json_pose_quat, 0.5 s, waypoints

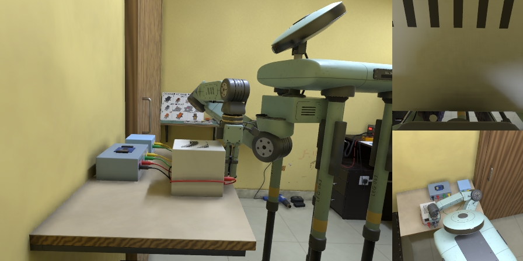R 428 86 51, 1 0 -100, -23 -97 0, 11. Base. Camera 746 805 307, -28 -95 -17, -96 27 4
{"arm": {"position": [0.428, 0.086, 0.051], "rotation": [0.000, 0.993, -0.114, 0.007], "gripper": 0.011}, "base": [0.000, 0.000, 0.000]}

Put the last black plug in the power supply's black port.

{"arm": {"position": [0.427, 0.087, 0.051], "rotation": [0.001, 0.993, -0.114, 0.007], "gripper": 0.030}}
